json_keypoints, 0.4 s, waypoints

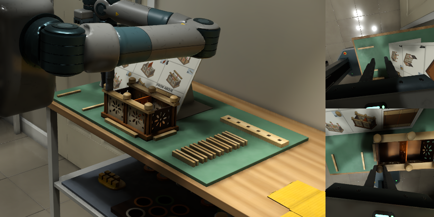R 423 54 127, 0 0 -100, -22 -97 0, 24. L 516 265 165, 0 -1 -100, 100 -1 0, 36. Camera -596 -1293 747, 64 67 -38, 74 -67 5
{"right": {"points": [423.2, 53.9, 246.9, 428.2, 75.4, 126.9, 418.5, 33.0, 126.8]}, "left": {"points": [515.8, 265.8, 284.9, 544.0, 265.0, 164.9, 488.1, 265.3, 164.8]}}

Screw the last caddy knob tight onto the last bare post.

{"right": {"points": [423.4, 54.4, 245.9, 432.1, 59.6, 126.0, 415.1, 49.1, 125.9]}, "left": {"points": [515.9, 265.3, 284.8, 544.1, 264.7, 164.8, 488.2, 265.0, 164.7]}}
